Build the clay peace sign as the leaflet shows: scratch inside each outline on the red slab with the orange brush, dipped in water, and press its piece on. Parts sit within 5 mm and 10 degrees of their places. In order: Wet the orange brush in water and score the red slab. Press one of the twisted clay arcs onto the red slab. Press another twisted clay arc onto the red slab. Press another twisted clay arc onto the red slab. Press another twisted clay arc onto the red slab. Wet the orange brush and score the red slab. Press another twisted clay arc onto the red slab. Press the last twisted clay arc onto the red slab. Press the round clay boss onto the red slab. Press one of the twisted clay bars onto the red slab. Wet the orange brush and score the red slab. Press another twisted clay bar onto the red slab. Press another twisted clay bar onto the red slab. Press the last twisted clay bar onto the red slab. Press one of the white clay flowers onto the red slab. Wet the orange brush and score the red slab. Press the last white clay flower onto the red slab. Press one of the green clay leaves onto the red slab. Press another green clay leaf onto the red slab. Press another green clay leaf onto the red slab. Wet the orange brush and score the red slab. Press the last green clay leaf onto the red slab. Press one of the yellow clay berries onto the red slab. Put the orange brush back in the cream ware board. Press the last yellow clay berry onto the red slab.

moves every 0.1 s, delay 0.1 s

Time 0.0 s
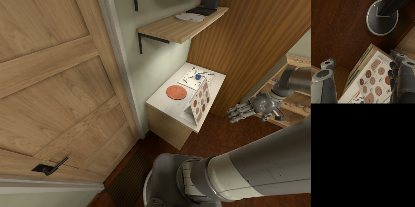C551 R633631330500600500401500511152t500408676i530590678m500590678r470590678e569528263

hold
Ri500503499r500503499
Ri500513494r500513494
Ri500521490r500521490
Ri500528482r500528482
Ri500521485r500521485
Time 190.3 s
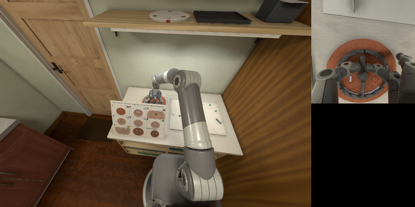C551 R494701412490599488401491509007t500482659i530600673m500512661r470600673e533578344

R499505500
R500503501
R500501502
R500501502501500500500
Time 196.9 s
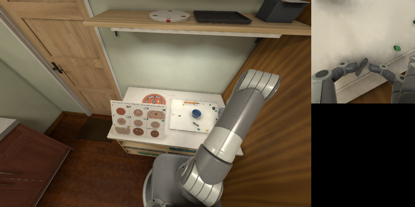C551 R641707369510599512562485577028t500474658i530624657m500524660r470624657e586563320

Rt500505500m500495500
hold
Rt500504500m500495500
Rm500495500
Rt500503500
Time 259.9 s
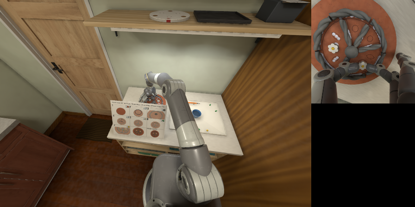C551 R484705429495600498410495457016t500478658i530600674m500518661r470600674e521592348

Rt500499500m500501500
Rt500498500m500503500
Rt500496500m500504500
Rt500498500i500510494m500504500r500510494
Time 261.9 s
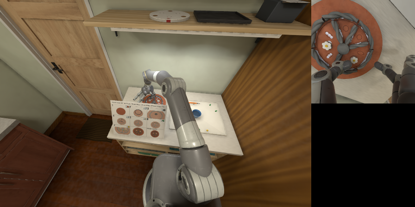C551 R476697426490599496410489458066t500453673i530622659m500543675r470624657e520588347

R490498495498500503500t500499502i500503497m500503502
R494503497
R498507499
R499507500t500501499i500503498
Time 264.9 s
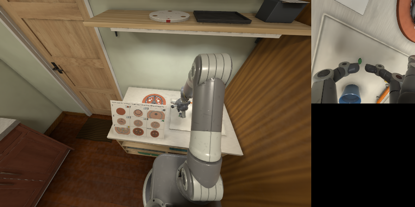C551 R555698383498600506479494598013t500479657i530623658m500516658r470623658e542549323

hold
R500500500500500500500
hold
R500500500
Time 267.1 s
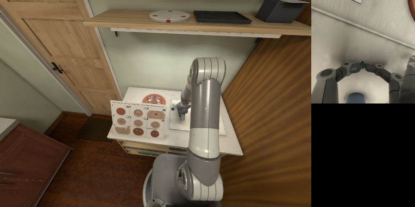C551 R556708383499600505485495599006t500484658i530624657m500513660r470625657e543555329

Rt500499500m500499499
Rt500501498i500498502m500496497r500498502
Rt500502498i500494505m500495496r500494506
Rt500503498i500491508m500495497r500491508
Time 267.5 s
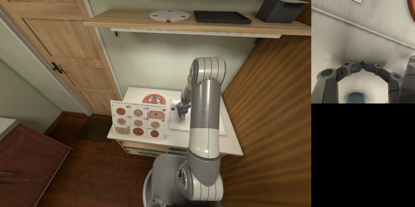C551 R556708383499600505485495599006t500483658i530624658m500512660r470624658e543555329

Ri500491507m500495498r500491507
Ri500492506r500492506
Ri500493505r500493505
Ri500493505r500493505
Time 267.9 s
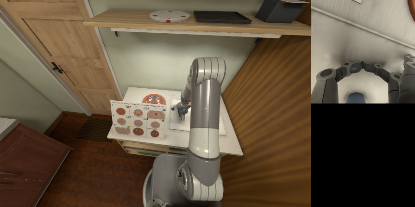C551 R556708383499600505485495599006t500483658i530614666m500512660r470613666e543555329

hold
hold
R500495500
R499488500500501500500
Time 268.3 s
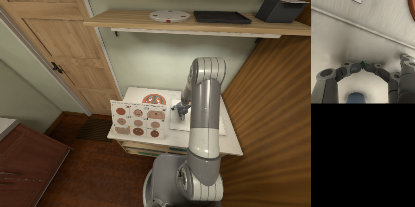C551 R556707383499600505485495599006t500483658i530608670m500512660r470608670e543554328

R495482504500502500500
R488480509500503500500
R477486518500506500500
R468495525500509500500
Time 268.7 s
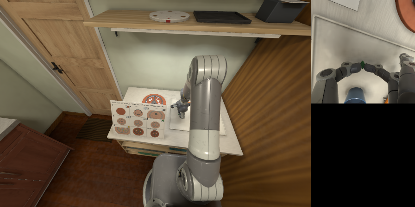C551 R552700386499600506489494599006t500483658i530608670m500512660r470608670e538551326

R461500529500510500500e466514510
R458500532500511500500e464517511
R457500533500512500500e467519510
R458501533500511500500
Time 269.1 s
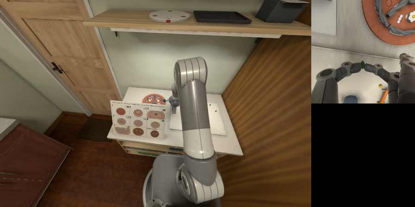C551 R535699399500600505505495600006t500483658i530608670m500512660r470607670e523559330

R457501533501511500500
R458500533501511500500
R462500529501510500500
R469500524501509500500
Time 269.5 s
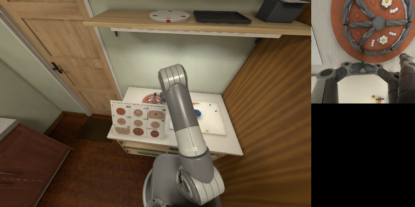C551 R517699414501600505523495597006t500483658i530608670m500512660r470607670e511569334

R478500517501506500500
R487500510500503500500
R494500504
R499500501501500501500
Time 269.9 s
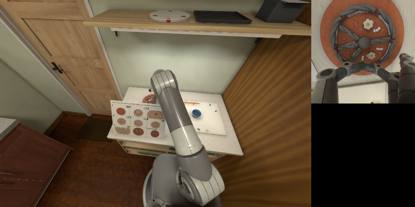C551 R508700420502600504531495595006t500483658i530608670m500512660r470607670e507574336

hold
hold
hold
hold
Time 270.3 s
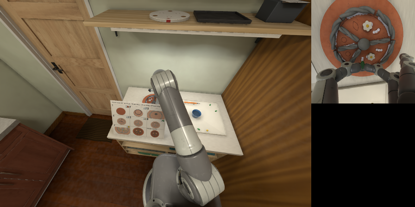C551 R508700420501600505530495595006t500483658i530608670m500512660r470607670e508574336

hold
R501499501
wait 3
R499504500500501500500
R499509500500502499500
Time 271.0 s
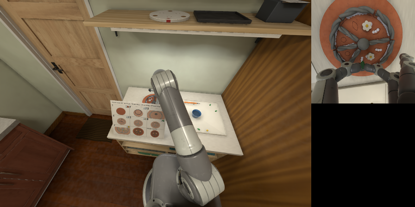C551 R508700420501600505531495595006t500483658i530608670m500512660r470607670e508574336

R500512500
R500511500
R500506499
R500502500t500503499m500496498
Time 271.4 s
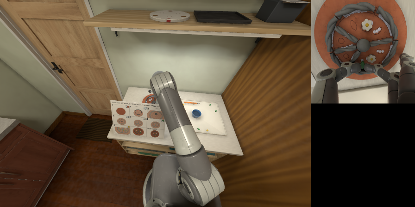C551 R508704420502600505532495595006t500483658i530608670m500512660r470607670e507577337

Rt500501500m500499500
Rt500499500m500501500
Rt500497500m500502500
Rt500496500m500504500
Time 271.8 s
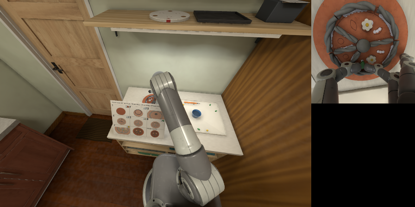C551 R508704421502600505532495595006t500483658i530608670m500512660r470607670e507577337

hold
R500500499
Rt500497501
Rt500497501
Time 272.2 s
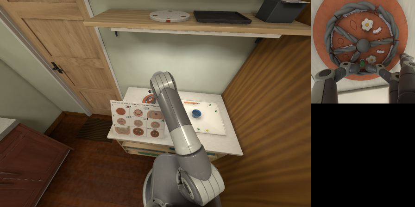C551 R508704420502600505532495595013t500480657i530608670m500516661r470607670e507577337

hold
Rt500497501
hold
Rt500497502
R500499500
R500495500
R501491502t500493501i500503498m500505499r500503498
R503489507502500500500t500487501i500510493m500513499r500510493
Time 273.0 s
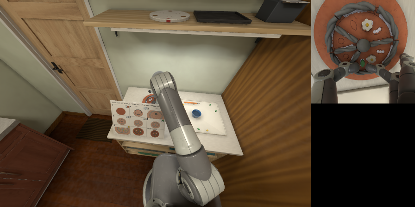C551 R508703420502600505532495595015t500478658i530608670m500516661r470608670e507576337

R505490512503500500500t500483504i500511492m500521505r500511492
R505491514503500499500t500482512i500510492m500522515r500510492
R505492515503500499500t500485514i500506495m500515514r500506495
R505493516503500499500i500508493m500511511r500508493
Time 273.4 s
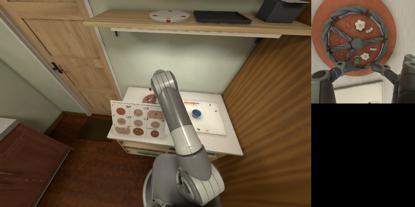C551 R510699426503600509532491594054t500461665i530617664m500538670r470617664e508576337

R506494515503500499500i500509492r500509492
R505498511503500499500i500505496r500505496
R503503507i500504496r500504496
R501507503t500501499i500502498r500502498
